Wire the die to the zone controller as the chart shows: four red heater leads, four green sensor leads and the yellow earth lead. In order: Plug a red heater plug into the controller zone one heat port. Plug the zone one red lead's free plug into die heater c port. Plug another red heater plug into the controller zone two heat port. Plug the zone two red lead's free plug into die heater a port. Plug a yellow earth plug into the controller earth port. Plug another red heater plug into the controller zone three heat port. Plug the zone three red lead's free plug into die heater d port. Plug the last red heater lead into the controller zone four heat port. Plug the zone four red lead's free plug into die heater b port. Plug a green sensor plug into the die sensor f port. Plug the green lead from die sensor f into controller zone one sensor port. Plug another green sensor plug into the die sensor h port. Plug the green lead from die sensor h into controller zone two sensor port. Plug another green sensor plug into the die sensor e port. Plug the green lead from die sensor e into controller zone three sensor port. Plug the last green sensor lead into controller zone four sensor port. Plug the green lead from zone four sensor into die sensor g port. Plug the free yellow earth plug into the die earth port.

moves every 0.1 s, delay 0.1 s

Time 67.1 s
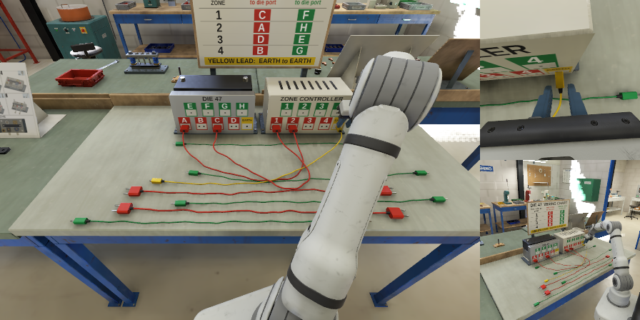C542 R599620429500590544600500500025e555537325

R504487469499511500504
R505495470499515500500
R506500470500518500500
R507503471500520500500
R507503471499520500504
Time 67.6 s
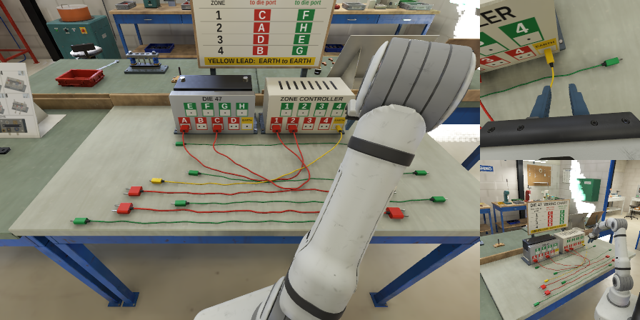C542 R601613413509590543598500479029e550529313

R507503471499520500500
R506503471499520500500
R507503470500521500500
R506503470499521500504
R506503470499520500500
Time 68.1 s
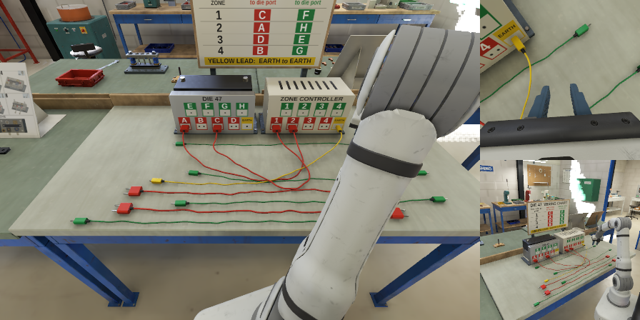C542 R605615398523590537584500446033e545524305

R506503470499520500500
R506503470500521500500
R506503470500521500504
R506503470499520500500
R506503470499520500500
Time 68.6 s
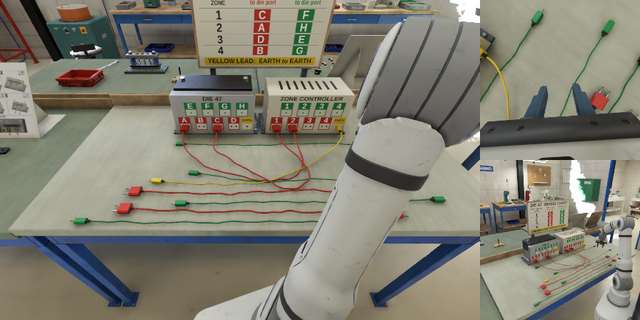C542 R608617383534590526560500420041e542521298

R505503470500521500500
R505504469500521500504
R505505470500519500500
R505507474500517500500
R503511480499514500500
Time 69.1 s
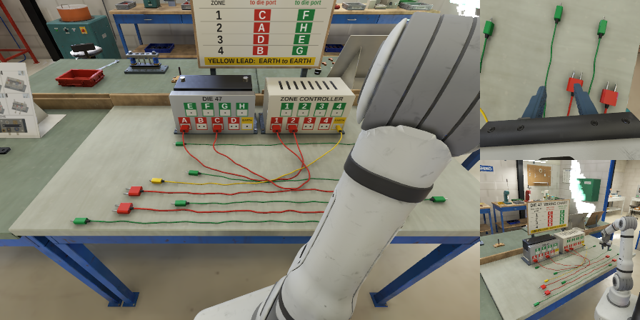C542 R610618369541590514531500405045e540520294

R502514486499510500500
R501514493500505500500
R500511497500502500500
R500506499
hold
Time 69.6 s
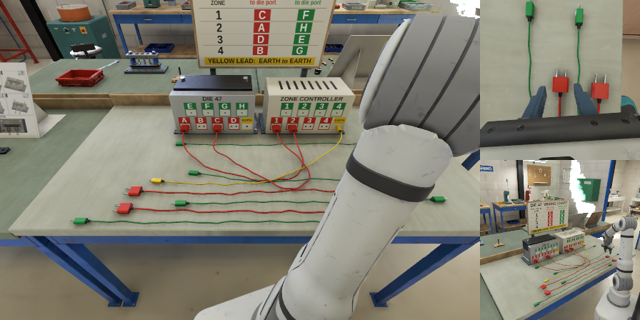C542 R612624361542590506514500401045e541520295

hold
hold
hold
R500504501500503500500
R501510501500506500500
R502516501500508501500
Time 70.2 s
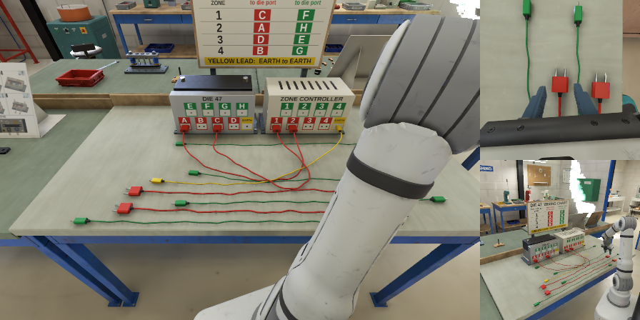C542 R612626361542590505511500401045e542521296

R503519501500508501500
R503519501500506500500
R503517501
R502512500
R502508499
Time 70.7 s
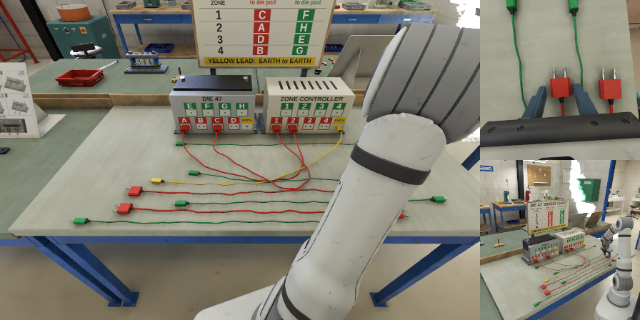C542 R613634362542591500501500400045e546523302

R501504500
hold
hold
R500500500500500500460
R500500500500500500460
R500500500500500500460
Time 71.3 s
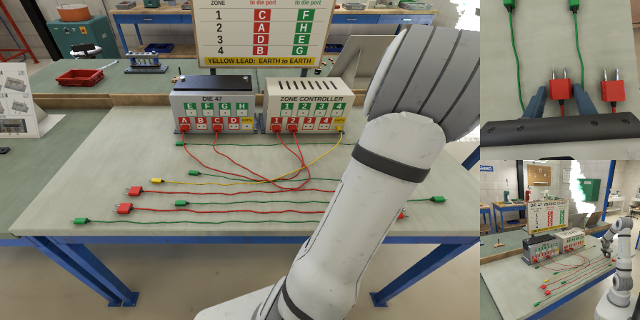C542 R613637362542591500502500400045e547524303

R500499500500500500460
hold
hold
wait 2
R500494499
R500488500
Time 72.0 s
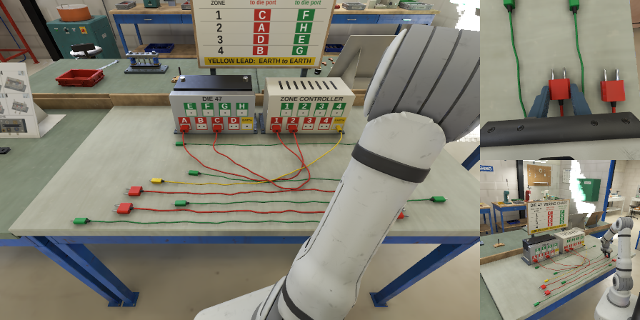C542 R613637362542591500502500400033e547524303

R499478501500499500500
R497473504500497500500
R493472510500493500500
R489478516500488500500
R485486522500484500500
